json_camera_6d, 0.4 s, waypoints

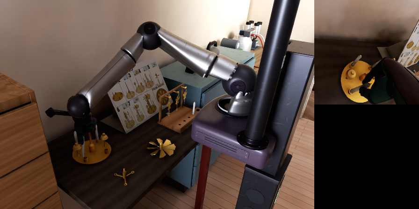R -302 142 1016, -7 90 43, -13 -44 89, 0, tips 16 34 124, 16 55 126, 7 45 63, -10 43 56, -22 42 51. Base. Camera 740, 2 -87 -49
{"arm": {"position": [-0.302, 0.142, 1.016], "rotation": [-0.989, -0.009, -0.147, -0.128, -0.439, 0.889], "gripper": 0.000, "thumb": [0.016, 0.034, 0.124], "index": [0.016, 0.055, 0.126], "middle": [0.007, 0.045, 0.063], "ring": [-0.010, 0.043, 0.056], "little": [-0.022, 0.042, 0.051]}, "base": [0.000, 0.000, 0.000]}

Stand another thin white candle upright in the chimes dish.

{"arm": {"position": [-0.303, 0.158, 1.024], "rotation": [-0.989, -0.009, -0.147, -0.128, -0.439, 0.889], "gripper": 0.000, "thumb": [0.018, 0.046, 0.121], "index": [0.018, 0.044, 0.122], "middle": [0.007, 0.044, 0.063], "ring": [-0.011, 0.043, 0.056], "little": [-0.021, 0.042, 0.051]}, "base": [0.000, 0.000, 0.000]}
